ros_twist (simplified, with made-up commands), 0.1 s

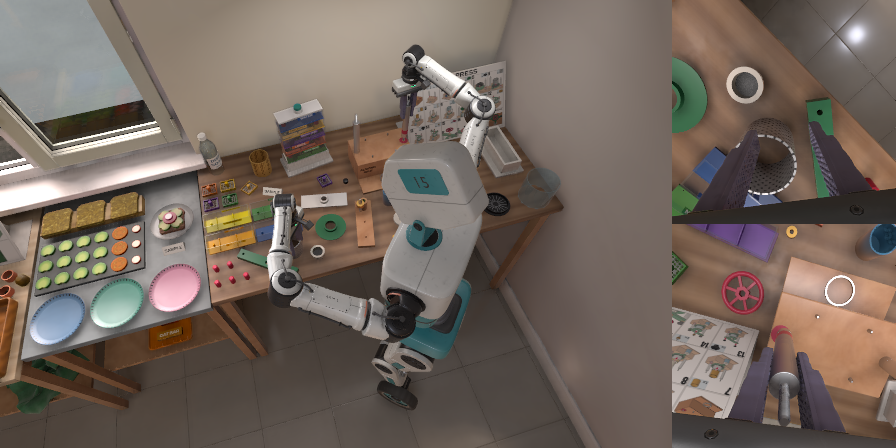R 350 -606 264, 0 1 -100, 65 76 0, 26. L 504 58 128, 0 0 -100, -10 100 0, 57. Base. Camera -25 606 1391, 29 -46 -84, -89 -46 -5

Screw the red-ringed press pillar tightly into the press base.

right_twist: {linear: {x: 0.007, y: 0.003, z: -0.052}, angular: {x: 0.00, y: 0.00, z: 0.00}}
right_gripper: {position: 0.019}
left_twist: {linear: {x: 0.000, y: 0.000, z: 0.000}, angular: {x: 0.00, y: 0.00, z: 0.00}}
left_gripper: {position: 0.057}
cmd_vel: {linear: {x: 0.000, y: 0.000}, angular: {z: 0.00}}
